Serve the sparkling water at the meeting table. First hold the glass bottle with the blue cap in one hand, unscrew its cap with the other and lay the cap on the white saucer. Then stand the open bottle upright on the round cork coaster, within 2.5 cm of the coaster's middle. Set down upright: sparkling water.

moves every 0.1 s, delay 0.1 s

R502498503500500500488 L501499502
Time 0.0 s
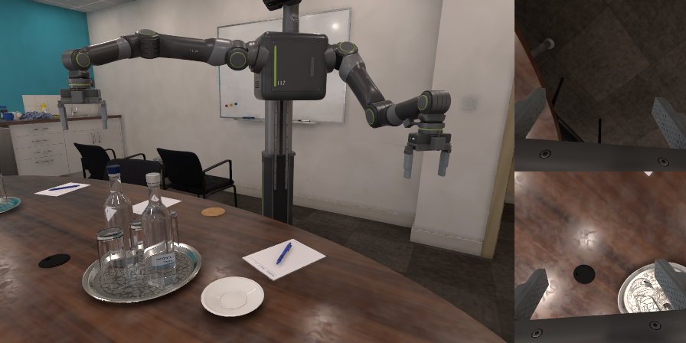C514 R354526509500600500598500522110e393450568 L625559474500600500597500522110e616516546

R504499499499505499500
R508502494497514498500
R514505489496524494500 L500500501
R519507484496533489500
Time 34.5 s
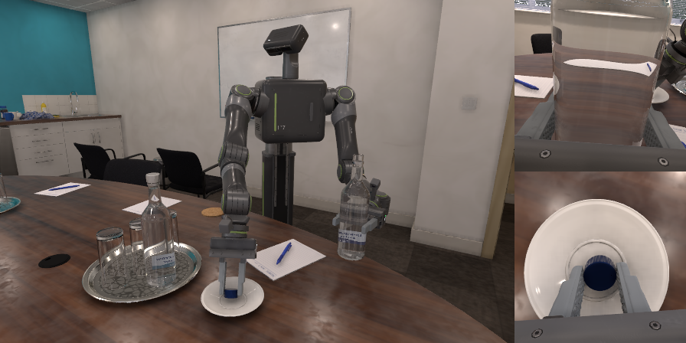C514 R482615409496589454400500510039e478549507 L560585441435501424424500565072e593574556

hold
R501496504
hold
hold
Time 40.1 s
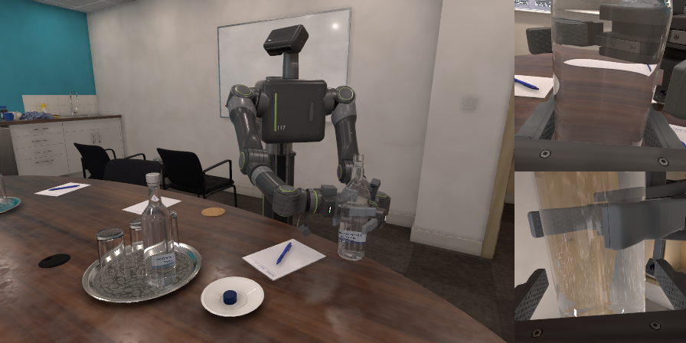C514 R572571448599508511489500599110e495554511 L560585441435501424424500565072e593575556

hold
R500498504500500500460
R499498504499500500460
R499498503499500500490
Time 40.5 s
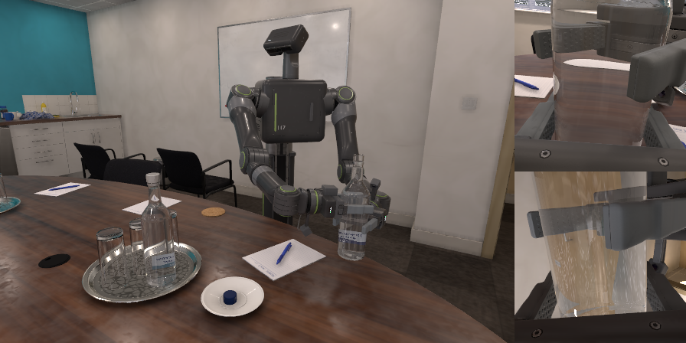C514 R572571448599508511489499599074e496554511 L560585441435501424424500565072e593574556

R500498503500500500490
R500498503500500500490
hold
hold
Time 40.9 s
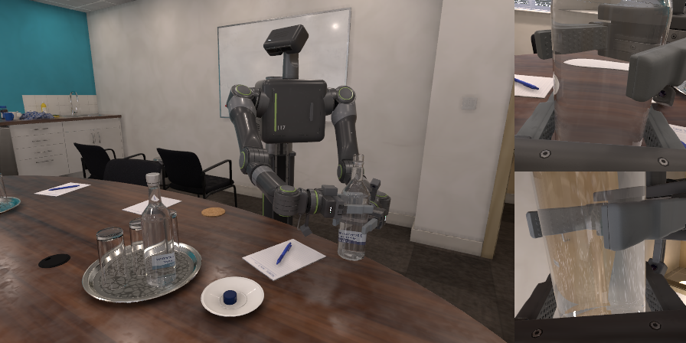C514 R572571448599508511489499599074e496553511 L560585441435501424424500565072e593574556

hold
hold
hold
L500497503500500500534
hold
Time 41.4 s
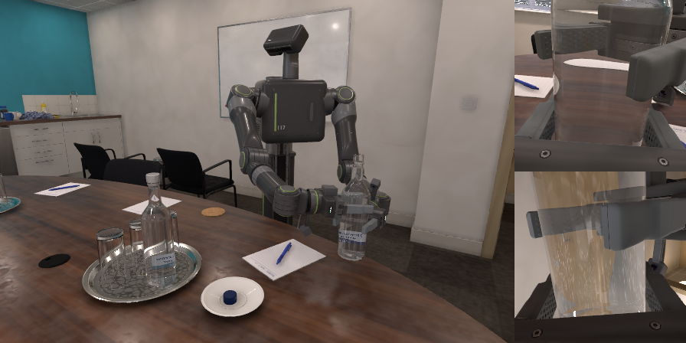C514 R572571448599508511489499599074e496553511 L560585441435501424424500565072e593574556

hold
hold
hold
hold
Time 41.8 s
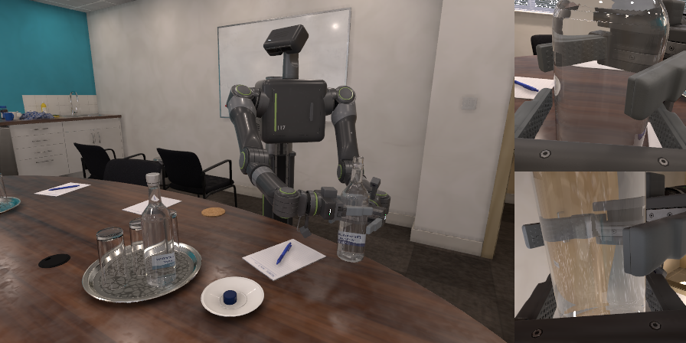C514 R572572448599508511489499599074e496554511 L559584441435501424424500565104e593575556

hold
hold
hold
hold
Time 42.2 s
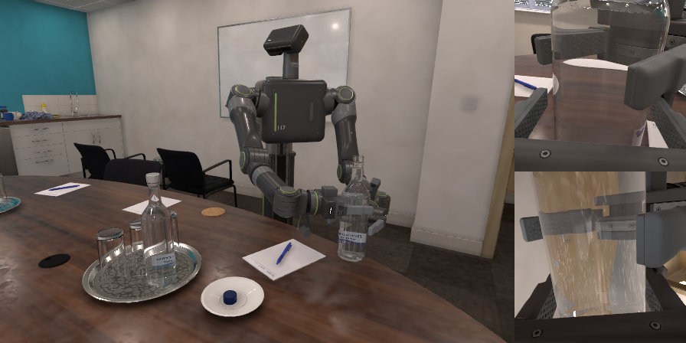C514 R572571448599508511489499599074e496553511 L560584441435501424424500565106e593575556

L504499507
L511499515
L519498524
L525498532
